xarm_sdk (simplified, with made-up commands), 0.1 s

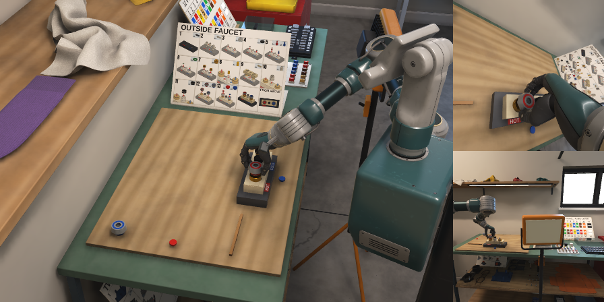R 494 -198 113, 3 -2 -100, 99 -17 3, 41, tips 15 19 125, 24 75 125, 6 75 125, -10 43 56, -22 41 51. Base. Camera -121 940 1152, 42 -67 -60, -85 -53 0
arm.set_servo_cartesian([493.8, -198.2, 113.3, 178.2, 0.6, 80.2])
arm.set_gripper_position(360)
arm.move_thumb(14.9, 19.1, 124.6)
arm.move_index(24.0, 74.8, 125.1)
arm.move_middle(5.7, 74.6, 125.4)
arm.move_ring(-10.3, 43.0, 56.1)
arm.move_little(-22.1, 41.5, 50.8)
base.move(0.0, 0.0, 0.0)

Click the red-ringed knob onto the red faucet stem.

arm.set_servo_cartesian([493.2, -198.0, 113.3, 178.1, 0.6, 80.3])
arm.set_gripper_position(477)
arm.move_thumb(14.9, 11.5, 124.6)
arm.move_index(24.0, 82.1, 125.0)
arm.move_middle(5.8, 79.6, 125.4)
arm.move_ring(-10.3, 43.0, 60.2)
arm.move_little(-21.1, 39.5, 55.8)
base.move(-0.1, 0.0, 0.0)
